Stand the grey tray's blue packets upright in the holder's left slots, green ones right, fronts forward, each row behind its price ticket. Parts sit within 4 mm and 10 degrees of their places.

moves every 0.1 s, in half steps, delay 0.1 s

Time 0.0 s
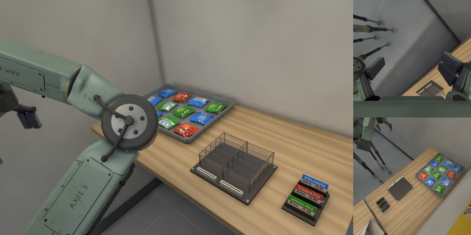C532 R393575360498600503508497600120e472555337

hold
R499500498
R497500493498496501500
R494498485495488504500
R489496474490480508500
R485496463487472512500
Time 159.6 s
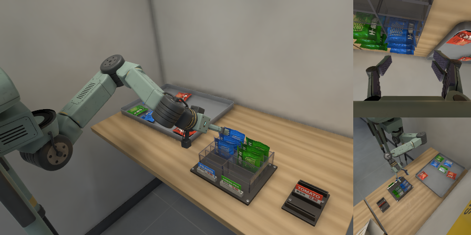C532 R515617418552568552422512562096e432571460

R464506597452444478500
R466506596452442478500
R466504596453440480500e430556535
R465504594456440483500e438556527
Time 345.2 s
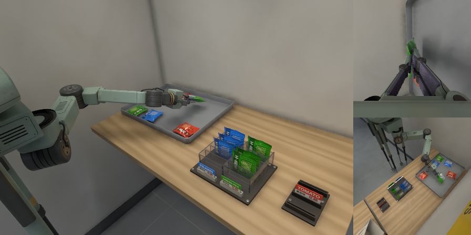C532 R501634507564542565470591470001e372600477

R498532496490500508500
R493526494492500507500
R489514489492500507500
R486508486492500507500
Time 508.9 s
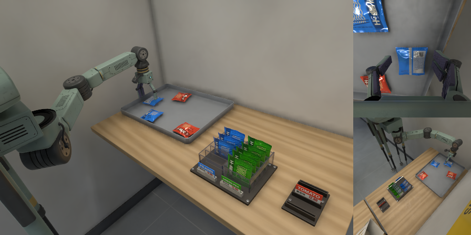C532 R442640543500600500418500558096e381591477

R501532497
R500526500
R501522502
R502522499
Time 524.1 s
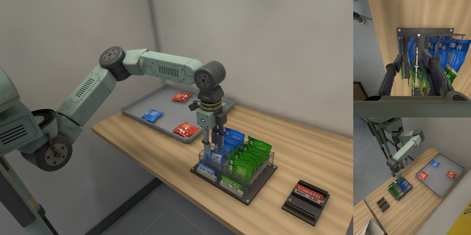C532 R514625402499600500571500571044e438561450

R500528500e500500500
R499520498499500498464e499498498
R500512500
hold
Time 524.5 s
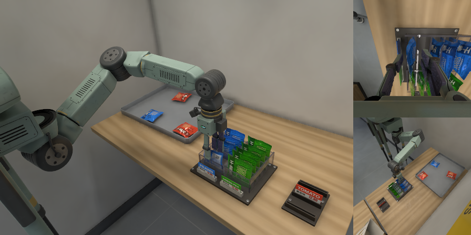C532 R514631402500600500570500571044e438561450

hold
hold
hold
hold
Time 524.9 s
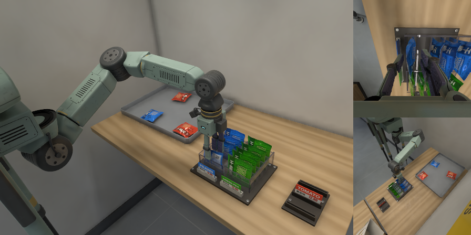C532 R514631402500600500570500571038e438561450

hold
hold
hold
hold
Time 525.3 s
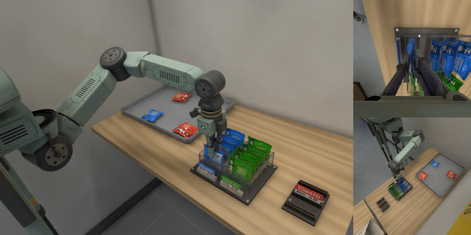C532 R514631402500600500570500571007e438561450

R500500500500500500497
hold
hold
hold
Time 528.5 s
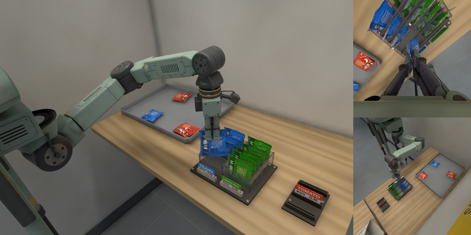C532 R514613401500600500488501401002e443575453

R500498500500588500500
R500500500498570501500
R500500500498550501500
R500500500500526500500
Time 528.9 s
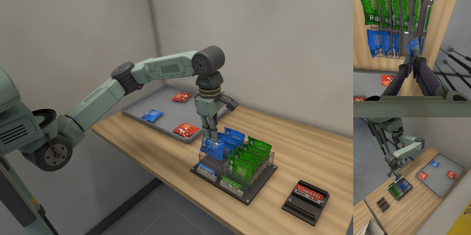C532 R514613402500600500435500424002e444576453

hold
hold
R500500500500500500500
hold
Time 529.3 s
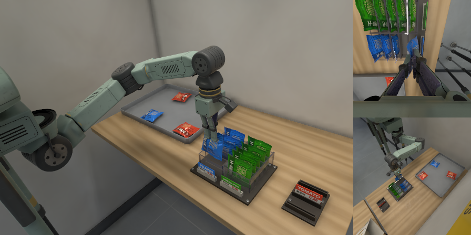C532 R514613402500600500430500429002e444577453

hold
hold
hold
hold
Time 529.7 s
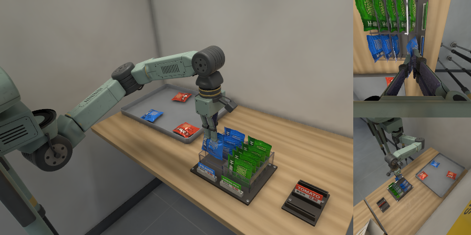C532 R514613402501600500430500429002e444577453

hold
hold
hold
hold
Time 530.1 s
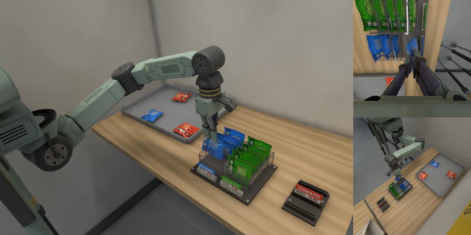C532 R514613402500600500430500429002e444577453

hold
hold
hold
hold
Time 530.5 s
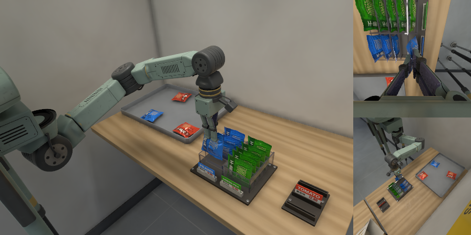C532 R514613402500600500430500429002e444577453

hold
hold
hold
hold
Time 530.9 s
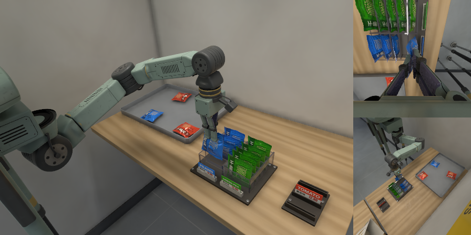C532 R514613402500600500430500429002e444577453

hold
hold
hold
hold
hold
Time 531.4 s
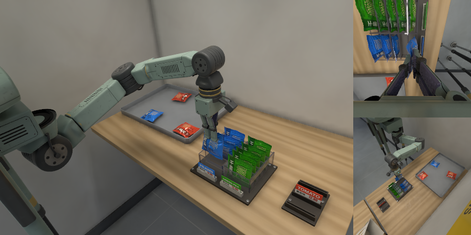C532 R514613402500600500430500429002e444577453

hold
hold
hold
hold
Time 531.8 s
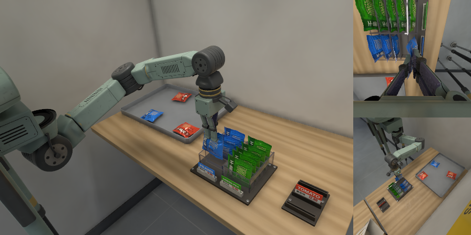C532 R514613402500600500430500429002e444577453

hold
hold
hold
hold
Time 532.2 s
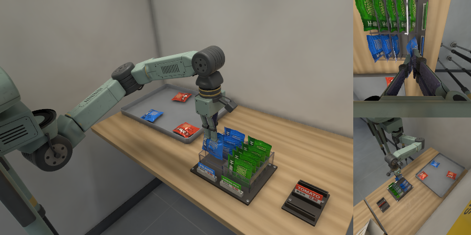C532 R514613402500600500430500429002e444577453

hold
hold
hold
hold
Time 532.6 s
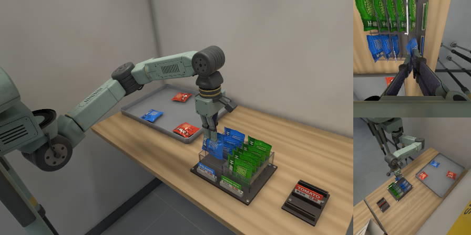C532 R514613402500600500430500429002e444577453

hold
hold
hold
R508502510506500493500
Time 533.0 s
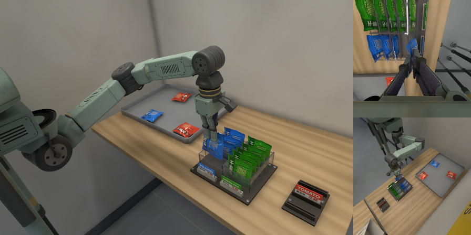C532 R514613402500600500430500429002e444577453

R518502518513500488500
R522502523516500485500
R522506521514500486500
R512522514509500490500
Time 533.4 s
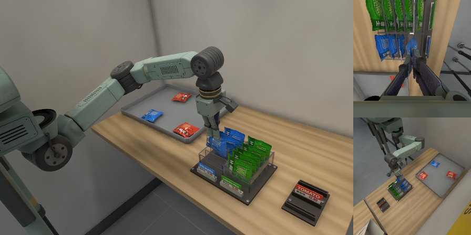C532 R517613405507599507430510429002e443575453

R504538505
R500548500497500503500
R500548500492500507500
R501548502489500511500
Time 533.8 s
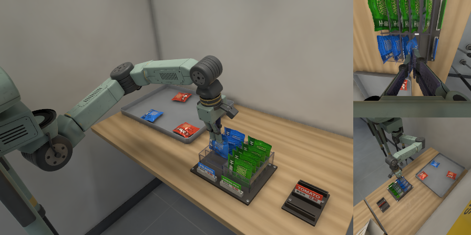C532 R519620406511599510430515430002e442578455

R504542505489500511500
R504532505492500507500
R501520502495500504500
R500510500
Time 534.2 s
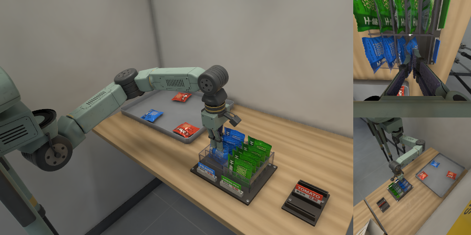C532 R520630407503600503430504429002e444584455

R500502500500500500517
hold
hold
hold
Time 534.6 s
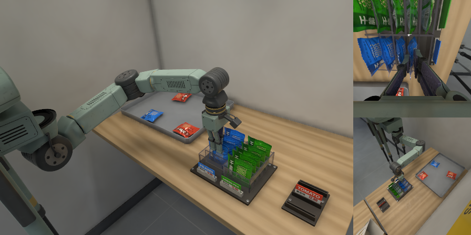C532 R520630407503600503430504429011e444584455

hold
hold
hold
hold
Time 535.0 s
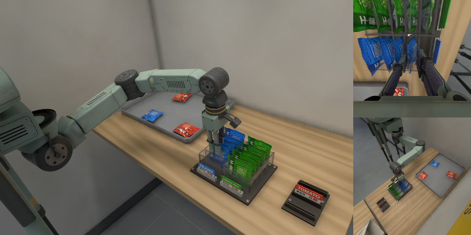C532 R520630407503600503430504429023e444584455

hold
hold
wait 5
R500482500
R500464500
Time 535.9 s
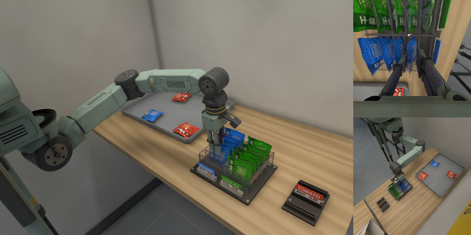C532 R520630407503600503430504429023e444584455

R500456500
R496460506
R476466538
R453474575498502501540e432468541
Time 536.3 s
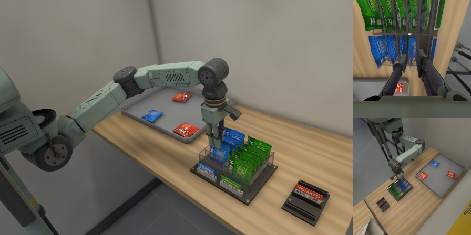C532 R519622407503600503430504429023e443580454

R439484594499514503540e415472550
R436488597501528502540
R439496594501536502540
R438502597499540503540e414502539
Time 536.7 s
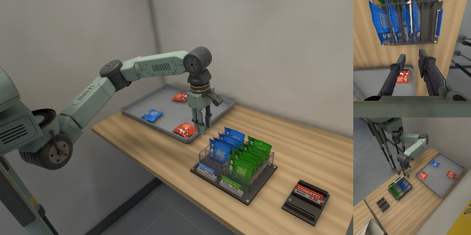C532 R508618425503600502423504436035e428576464

R437504599499540503540e411492532
R438504597501540502540e418502527
R439506594501540502534e424516525
R438508597501542502500e421504517
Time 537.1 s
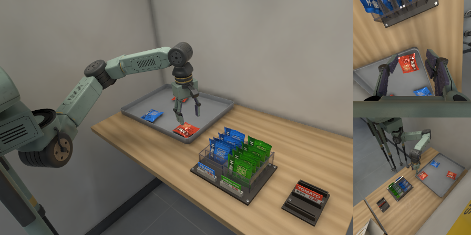C532 R495618445502600501408503461071e410577472

R436506597501542502500e422490510
R439504594501540502500e428500508
R439504598501540502500
R438506597499542503500e441504503
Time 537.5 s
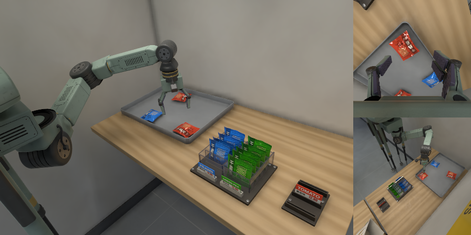C532 R482620466502600501401502490096e393577475

R437506595501542502500e443490497
R437506595501540502500e445496497
R438506597501540502500
R438508597500542500500
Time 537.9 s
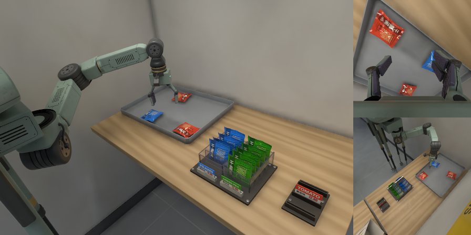C532 R469621486501600500402501519096e381578475

R440510596500542500500e466502496
R442520591501540502500e472494494
R450548574501532502500e476512499
R468574550500522500500
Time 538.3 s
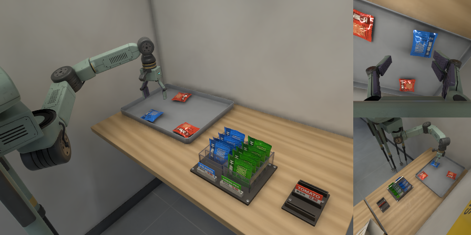C532 R457623506500600499412500547096e374579475

R485582526
R497570508
R500540500503500501500
R500514500
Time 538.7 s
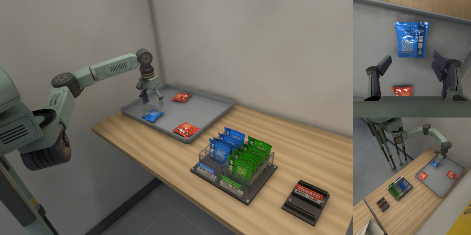C532 R452640513500600499417501556096e371588476

hold
hold
R501514497
R503528497501502497500
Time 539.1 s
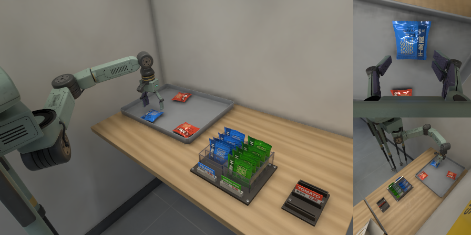C532 R452641513500600500417500556096e370588476

R503532497
R500526500
R500524500
R500522500
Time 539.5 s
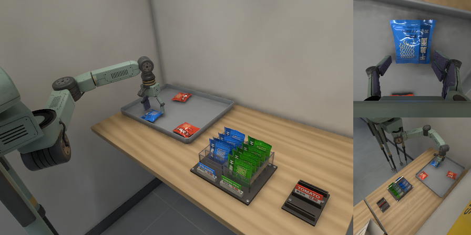C532 R452647513501600500417500556096e370591476

R500516500
R500510500
hold
R500502500
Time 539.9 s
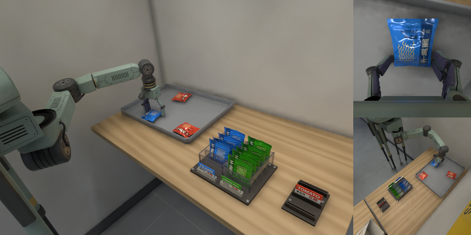C532 R453650513501600500417501556096e369592476

R500500500500500500461
hold
hold
hold
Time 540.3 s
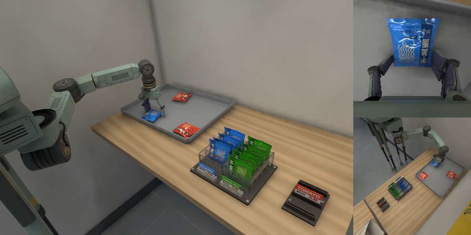C532 R453650513501600500417501556089e369592476

hold
hold
hold
hold
